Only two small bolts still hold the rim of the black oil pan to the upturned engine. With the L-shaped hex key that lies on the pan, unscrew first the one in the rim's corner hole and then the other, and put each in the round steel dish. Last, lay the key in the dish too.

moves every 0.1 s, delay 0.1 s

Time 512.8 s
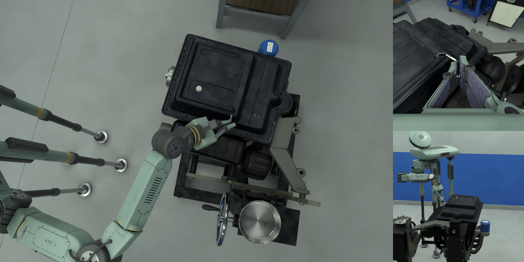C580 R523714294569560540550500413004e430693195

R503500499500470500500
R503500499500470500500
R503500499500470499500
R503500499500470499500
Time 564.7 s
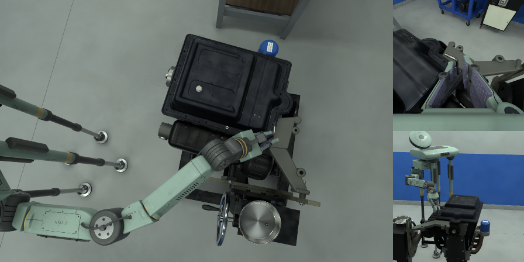C580 R557718283576558528537497407017e436694214

R471496491500483497500
R464499492500476496500
R461503497501473496500
R459505503501472495500
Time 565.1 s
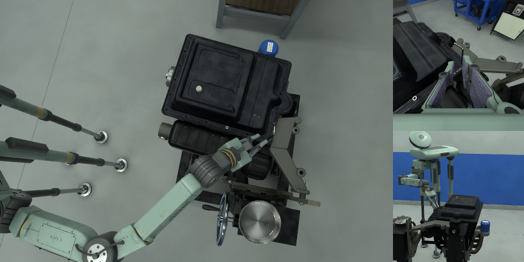C580 R544717280569555548560495420017e431698194

R458506509501473495500
R459508513500474495500
R464509515501477496500
R474509514501482497500
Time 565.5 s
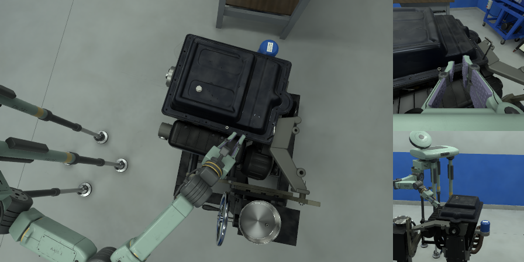C580 R527720285550550570584489447017e428710185

R486510514500488498500
R495510514500493499500
R501508511
R503507508
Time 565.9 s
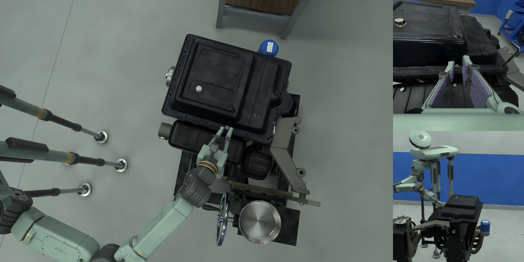C580 R522724290541549577591487460017e429715188

R502504504
hold
hold
hold
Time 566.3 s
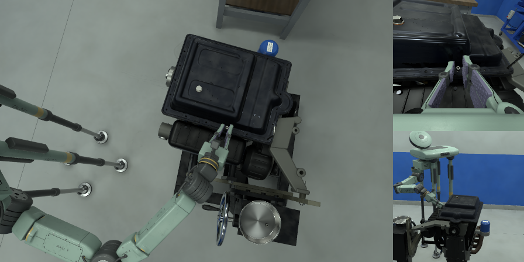C580 R523725292540549578591487460017e429716189

R501500501
R502502503500500501500
R502503504
R502504504
R502504503
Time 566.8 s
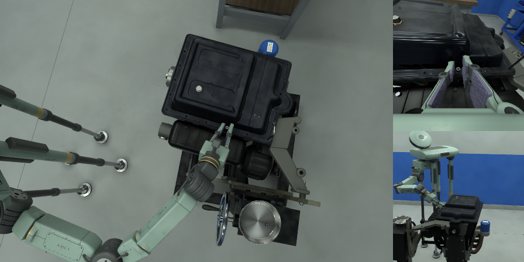C580 R524726293540549578591488461017e430716191

R501504503
R500503502
R500502501
R500502500
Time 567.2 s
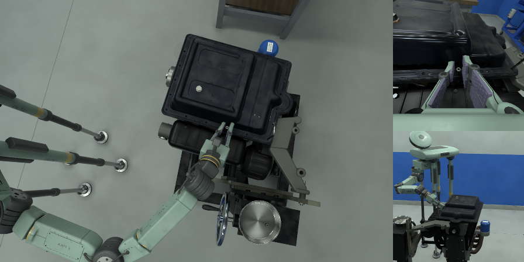C580 R524728294540549578591488461017e430717191

hold
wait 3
R500500500500500500491
hold
hold
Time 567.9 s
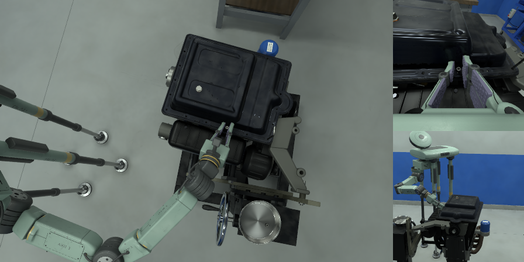C580 R524728294540549578591488460015e430717191

hold
hold
hold
R500500500500500500497
hold
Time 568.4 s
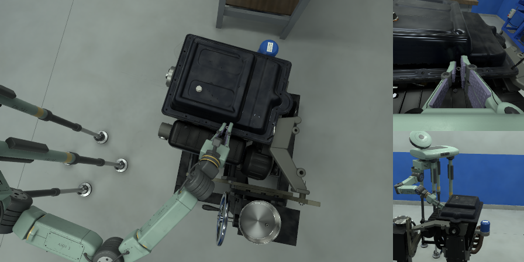C580 R524728294540549577591488460009e430717191

hold
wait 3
R500499500
R500498500
R500497500
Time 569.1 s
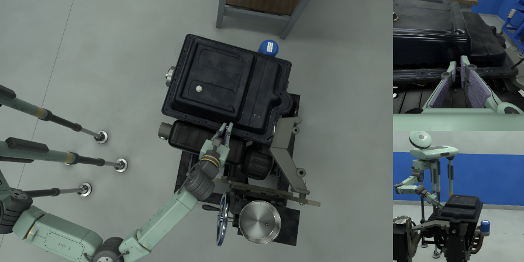C580 R524728294540549578591488460009e430717191

R500496500
R500496500
R500497500
hold
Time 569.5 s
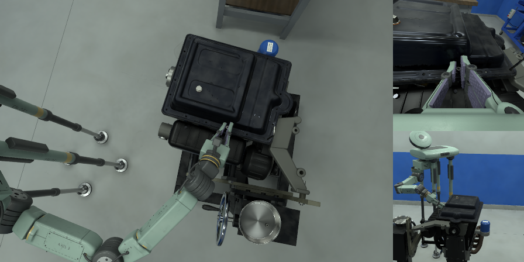C580 R524726294540549578591488460009e430716191

hold
hold
R500495498
R501490495500502500500
R503486486500507501500
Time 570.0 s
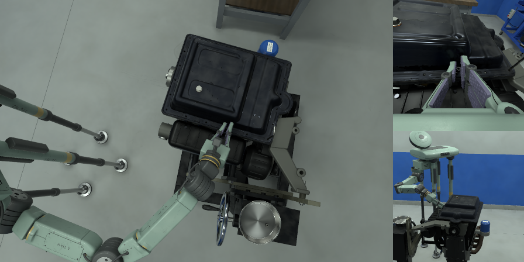C580 R524724293541549577591488459009e430715191

R506485476499512502500
R512487463499518503500
R517491455498521504500
R523497450498523504500
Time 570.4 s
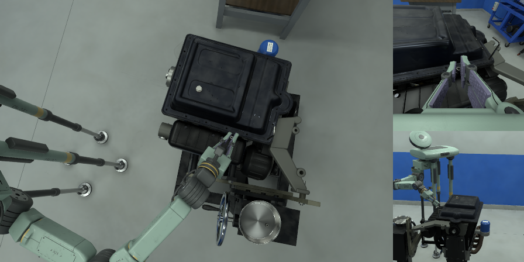C580 R529719279556552565579491439009e426705183

R527501448498524504500
R529504447499524504500
R531505446498525504500
R530507447498524504500
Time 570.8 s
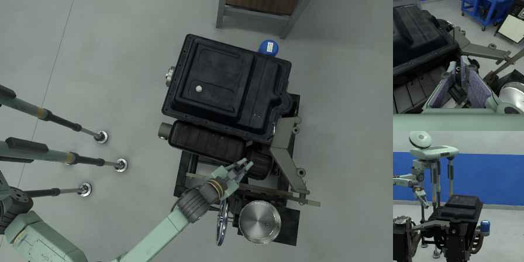C580 R540720256571557541554493416009e423696180

R530506447498524503500
R529508448498523503500
R527511453498522503500
R523517459498519503500
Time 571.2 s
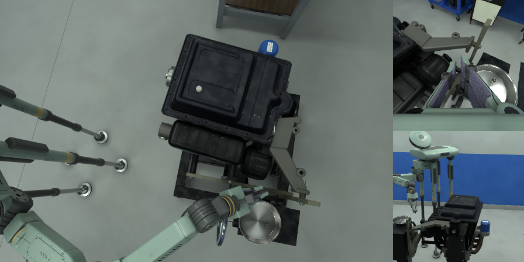C580 R552724234578561514523493403009e424693183

R517522468499515503500
R514526473499512502500
R512527478499510501500
R509525482499508501500
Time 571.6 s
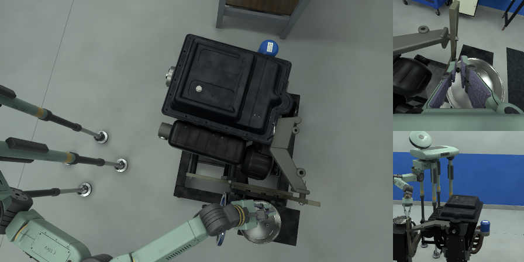C580 R558734221577564499504492400009e427696188

R506518488499506501500
R503509492
R501503498
hold
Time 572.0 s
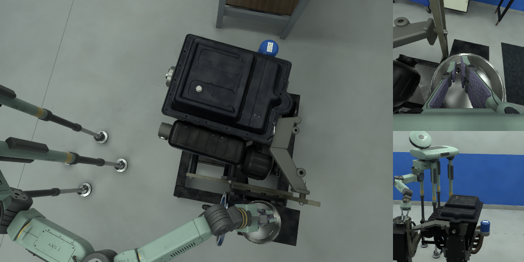C580 R560739217576565494499492400009e429699189

hold
hold
R500501500
R500502500
R500504500
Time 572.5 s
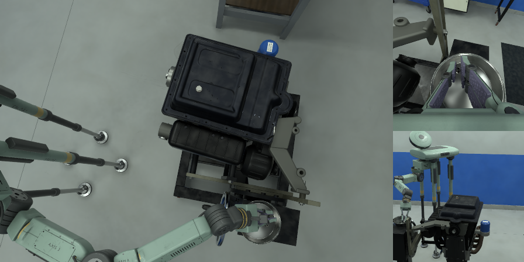C580 R560739217576565494499492400009e429699189

R500504500
R500504500
R500503500
R500503500
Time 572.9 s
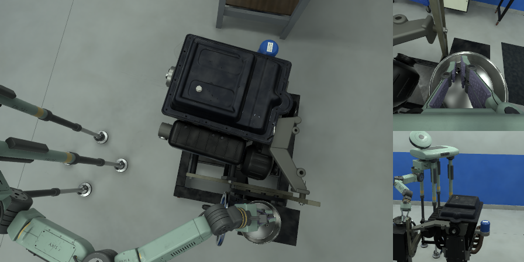C580 R560741217576565494499492400009e429700189

R500502500
R500503500
R500504500
R500500500
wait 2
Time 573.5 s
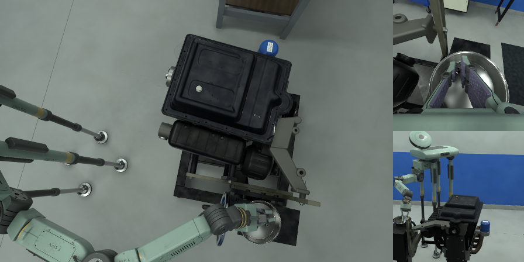C580 R560741217576564494499492400009e429700189

hold
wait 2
R500500500500500500510
hold
hold
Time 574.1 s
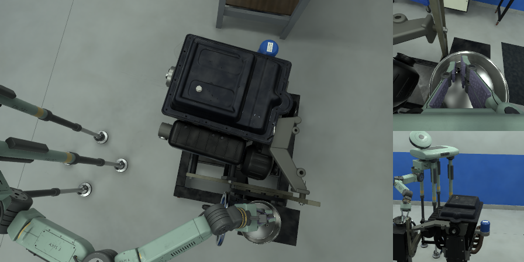C580 R560741218576565494499492400015e429700189

hold
hold
hold
R499495501
R498488503
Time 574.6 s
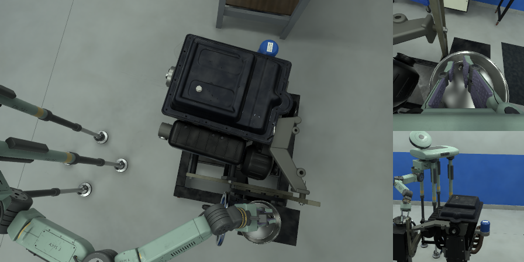C580 R560741218576565494499492400019e429699189

R498479508501499498500
R497473516501498496500
R495470526502496494500
R492470535502495493500
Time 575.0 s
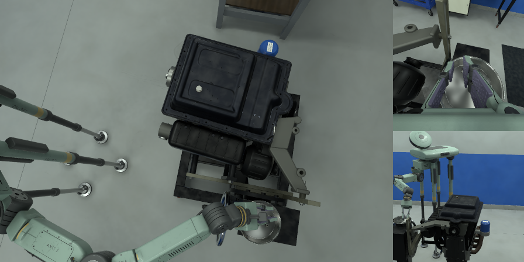C580 R559731223579561496501493400019e427694188

R490479543502493491500
R488487551503492488500
R486493556504491487500
R485496558504491487500
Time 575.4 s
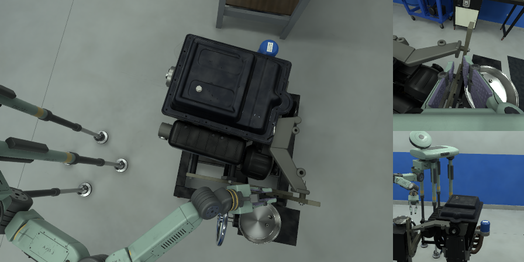C580 R554723242587549507511495401019e427694187

R484497559504490486500
R485498558504490486500e507523506
R488498555503491487500e509524512
R492498550503492489500e510525516
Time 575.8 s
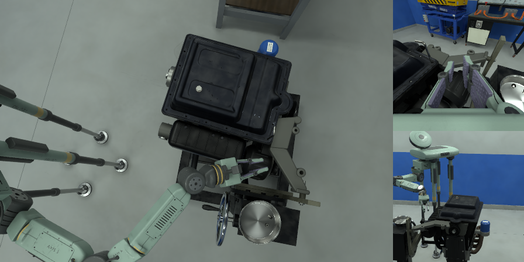C580 R549722267593530522524497403019e429702190

R502501537502495492500e509522518
R511503525501497495500e509513521
R516503515501498497500
R515502507
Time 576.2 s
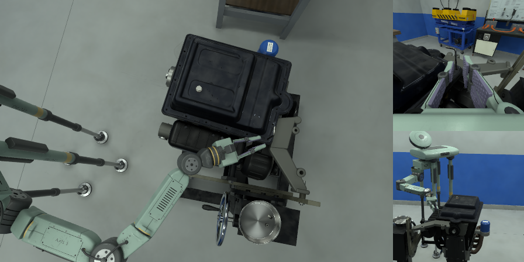C580 R551722282594520528530496405019e433709198

R509501502
hold
hold
hold
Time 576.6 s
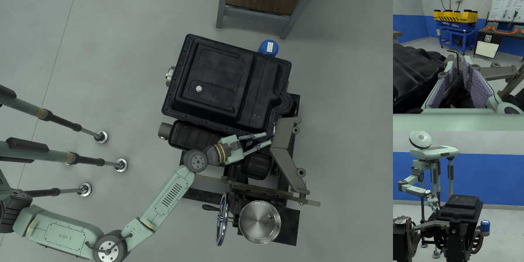C580 R554723283594519529530496405019e434709200

R505502502
R510503503
R512503504
R510502503
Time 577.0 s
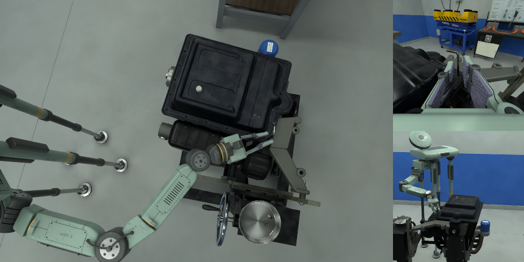C580 R557724284594519529530496405019e435710203

R507502503
R505501501
hold
R501500501
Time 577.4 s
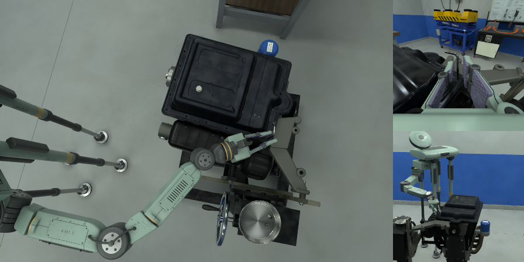C580 R560724284594519529530497405019e436711206

R500500500500500500481
R500500500
hold
hold
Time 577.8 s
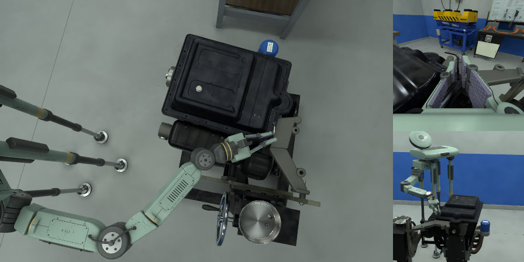C580 R560724285594519529530497405005e436711206

hold
hold
hold
hold
